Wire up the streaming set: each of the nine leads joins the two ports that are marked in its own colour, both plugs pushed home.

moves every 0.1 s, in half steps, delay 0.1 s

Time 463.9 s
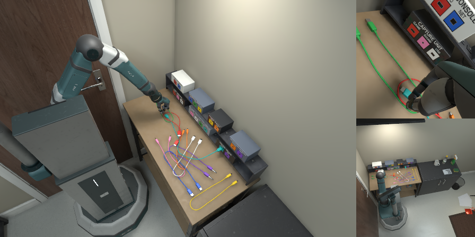C549 R481728460488598485581518556000t514541625i516554626m506544573e419601424

R500500500500500500500t504522491i504479491m500500497
Rt502513495i502487495
Rt501505498i500495498m500500497
R504480502504500492500t502501499i500499499m500500499
R511454504510500483500t502492500i500509501m500500501
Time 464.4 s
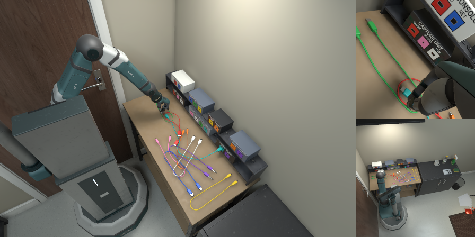C549 R481728460489598485581518556000t513542624i517552625m506544570e418600423

R516452505513502478500t502483500i499517501m500500504
R518468504513502475500t501482500i499518500
R516492505511500479500i499512500
R511510504508500484500t500494500
R506514501506500491500t500499500i499502500
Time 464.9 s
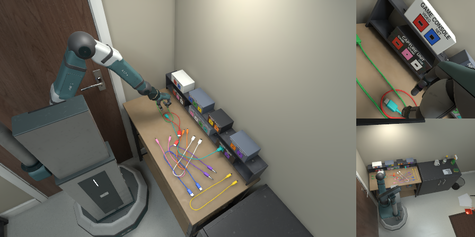C549 R486720462509600495583495556018t515524624i516570626m506544574e415597421

hold
hold
hold
R504524499495498504500
R508548501492494506500t500503500i500496500
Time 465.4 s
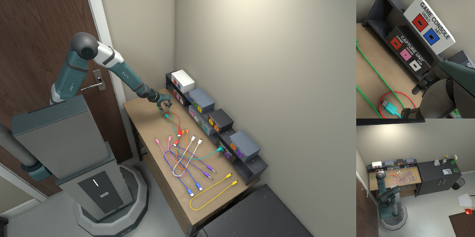C549 R486722462511599497582493556019t515523624i515571626m506544574e417599422

R508556501492494506500t500499500i500499500
R506552501494496505500t500500501
R503544498t500499500i500502500
R503534500498498501500i500501500
R500524500
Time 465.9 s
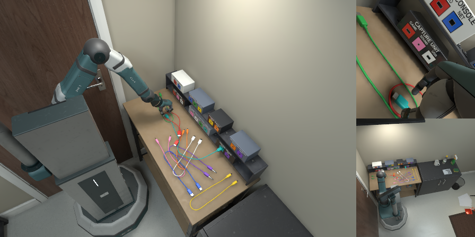C549 R488737462507599491581500559019t515524624i515571626m506544574e425607426

R500516500
hold
R500502500
Rt500504500i500495500
hold
